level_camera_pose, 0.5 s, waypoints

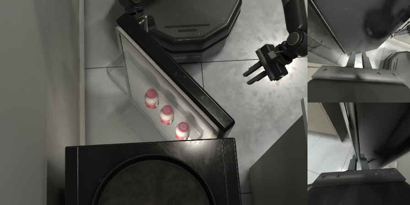R -47 1715 741, 30 61 -73, -93 0 -38, 12. L 294 1544 568, -64 72 -27, -38 1 92, 20. Camera 2214, -1 95 30, 100 2 0
R488929435530561427407500462012 L573886392436572473462501592020

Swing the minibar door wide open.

R490929436531561427408500461000
